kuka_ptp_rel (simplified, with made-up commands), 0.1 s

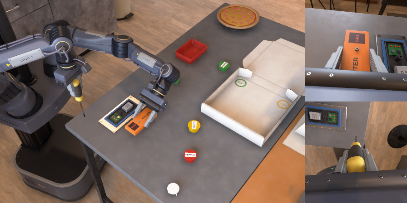R joints 28 23 69 85 -37 99 -134, 421 -174 237, 0 0 -100, -12 -99 0, 29. L joints 4 90 87 30 129 -89 -80, 622 -82 45, -26 -78 -57, -95 32 0, 56. Torso joints 412. Camera 1039 -834 1085, -29 61 -74, 92 39 -4

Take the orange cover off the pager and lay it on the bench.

R: GRIP(0.0)
L: PTP_REL {A1 0.13, A2 0.07, A3 -0.02, A4 0.17, A5 -0.03, A6 0.09, A7 -0.01}
L: GRIP(45.6)
